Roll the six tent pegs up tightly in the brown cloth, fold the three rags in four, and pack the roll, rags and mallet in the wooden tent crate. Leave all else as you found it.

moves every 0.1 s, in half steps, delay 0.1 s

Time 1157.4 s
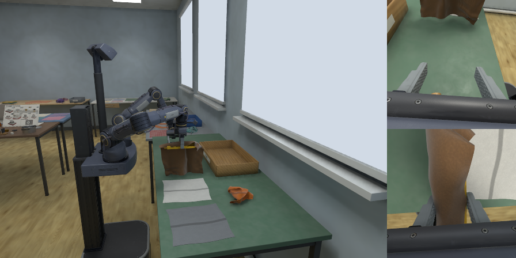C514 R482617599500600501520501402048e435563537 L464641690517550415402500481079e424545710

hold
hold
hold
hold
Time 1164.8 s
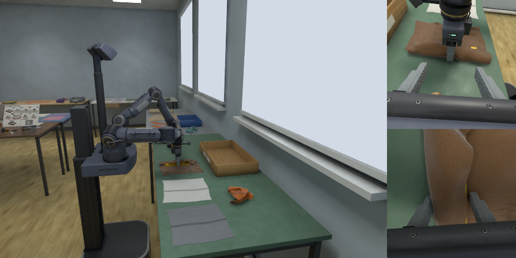C514 R471670655500600500520500402064e462592580 L464641690517550415402500481079e424545710

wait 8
R498498498
hold
R500498498
Re500512498
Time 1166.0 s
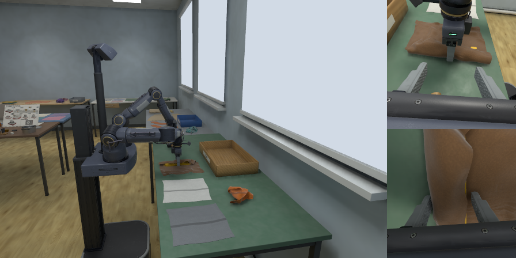C514 R471669655500600500520500402065e462592580 L464641690517550415402500481079e424545710

hold
R498498498500500500517
R498486502
R495470507502500500500
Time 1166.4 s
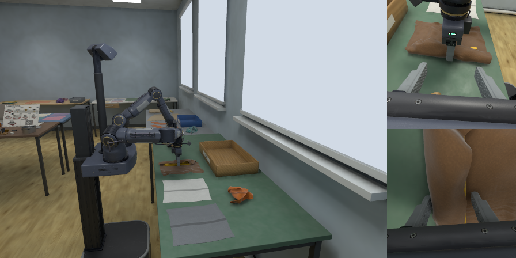C514 R472669655500600500520500402065e462593579 L464641690517550415402500481079e424545710

R497458508
R498454502500500500506
R503458494
R509460485500500500493
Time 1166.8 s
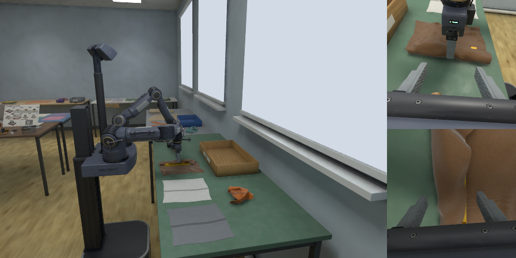C514 R471661656500600500520500402082e462588580 L464641690517550415402500481079e424545710

R515466476
R518470471500500500496e494488475
R522472469e494492475
R522472467500500500496e493494470
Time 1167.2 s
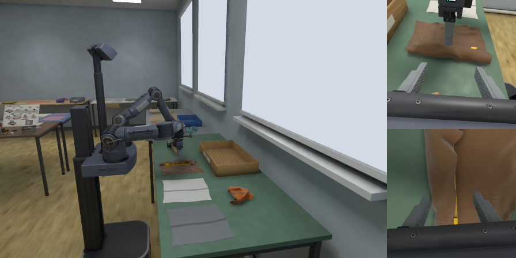C514 R475654651500600500520500402071e460584576 L464641690517550415402500481079e424545710

R520472469
R520470469500500500496
R522472469
R522472467500500500496
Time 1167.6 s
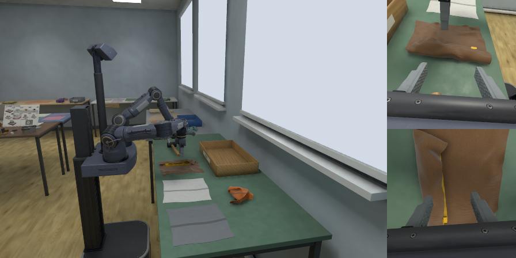C514 R480648645500600500520500402063e459582570 L464641690517550415402500481079e424545710

R522472469
R520472471500500498495
R520470469
R520472469500500500496
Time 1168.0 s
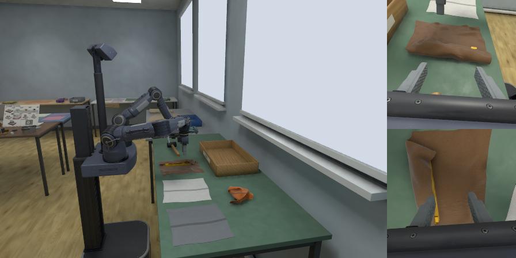C514 R485642638500600501520501402054e457578565 L464641690517550415402500481079e424545710

R522472469e494496487
R522472469
R514480478
hold
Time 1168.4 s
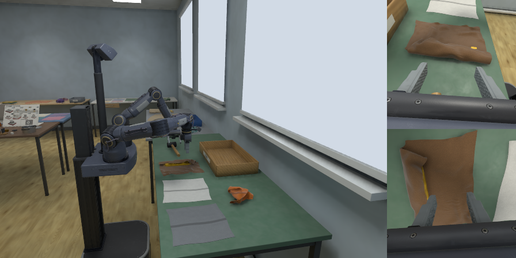C514 R490636632500600501520501402050e455576561 L464641690517550415402500481079e424545710

hold
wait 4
R498498502
hold
hold
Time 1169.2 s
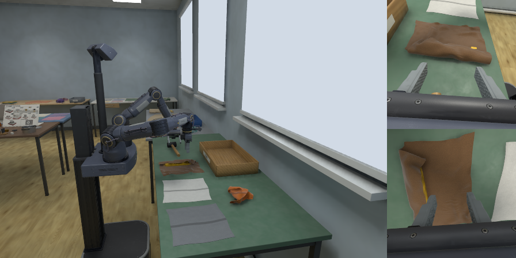C514 R490636631500600501520501402050e455575561 L464641690517550415402500481079e424545710

hold
R503502496500506500500 L494496489506510491497
R507502495500514500500 L490494478512520480495
R509504494500518500500 L489494474515524476500e493482472
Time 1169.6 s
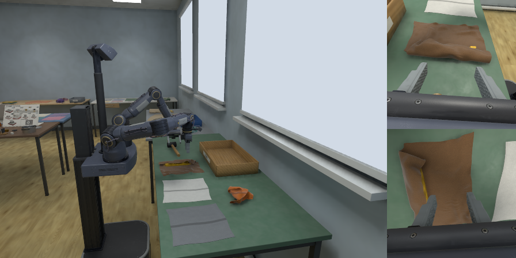C514 R491636631500600501517501401050e455576561 L464641689515552416401504485079e424545709

R509504494500518500497 L488494475516524477500
R509504494500518500500 L488494475516524477497
R507502493500518500500 L488494475516524477494
R507502495498518500500 L488494475516524477500
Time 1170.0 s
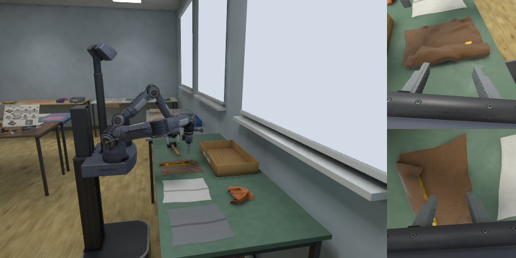C514 R493637630500600501503501400050e455576561 L462640683510559420403523504068e421540704

R509502494498518498500 L488494475516524477497
R509504496500518498500 L490494476515524476500
R509504494500516500500e504512501 L490494476514524478496
R509504496500518500500 L490494476516526477500
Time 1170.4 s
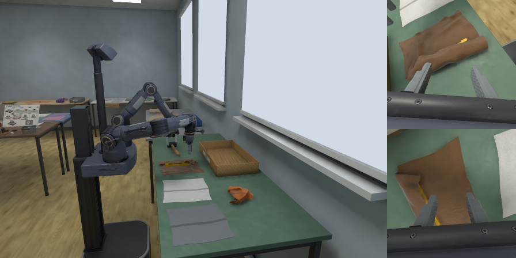C514 R495638629500600500490500400047e455575562 L460639678507566426411537524061e417535700

R509502496500518500500 L488494475516524477497
R507502493500518500497 L490494476516524477500
R507502495500516500500 L490494478514524478497
R509504496500518500500 L490494476515524476500
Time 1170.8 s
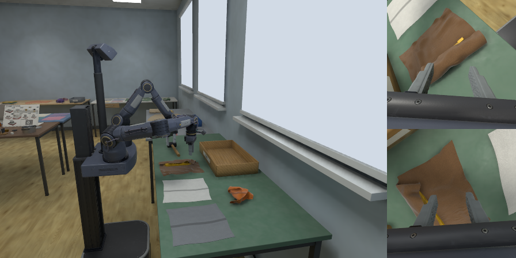C514 R497639628500600500477500403047e455577562 L458638673506574433424547545055e413531696

R509504496500518500500 L490494476516522477497e478482476
R509502496500518500500 L490494476516524477500e476482475
R509502496500516498500 L492492478514524478500e477486482
R509504496500516498500 L492494476514526478500e479488484
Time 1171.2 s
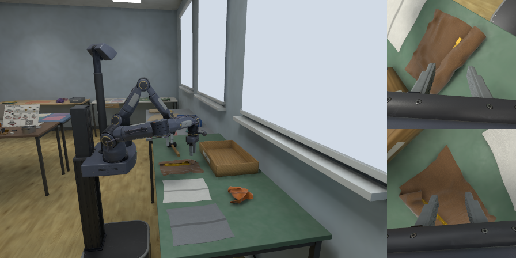C514 R500640627500600500465500406044e455577562 L456637668508580440443553563052e407526692

R507504495500518500500 L491498474514526480497
R505504495500518500500 L491502472513530484500
R505506497500516500497 L493504470513532486500
R505506495500518500500 L494506468512532488500
